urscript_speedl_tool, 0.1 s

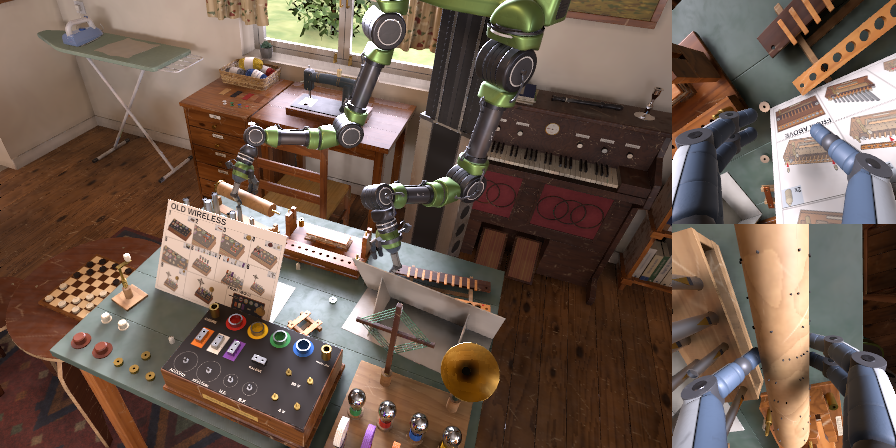R -305 1009 1354, -2 100 -4, 53 4 85, 45, tips 0 -31 144, 12 31 146, -12 31 146. L 186 982 1002, 2 99 13, 52 10 -85, 58, tips 0 38 145, 12 -37 147, -12 -37 147. Base. Camera 1133, 2 64 77, 100 -3 0

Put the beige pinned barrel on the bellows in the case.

speedl(in_tool([-0.230, -0.037, -0.120, 0.19, -0.03, -0.13]), a=5) # right
rq_move(194) # right
set_thumb([0.000, 0.000, 0.000]) # right
set_index([0.000, 0.000, 0.000]) # right
set_middle([0.000, 0.000, 0.000]) # right
speedl(in_tool([0.000, 0.000, 0.000, 0.00, 0.00, 0.00]), a=5) # left
rq_move(137) # left
set_thumb([0.000, 0.000, 0.000]) # left
set_index([0.000, 0.000, 0.000]) # left
set_middle([0.000, 0.000, 0.000]) # left
set_base([0.000, 0.000, 0.00])
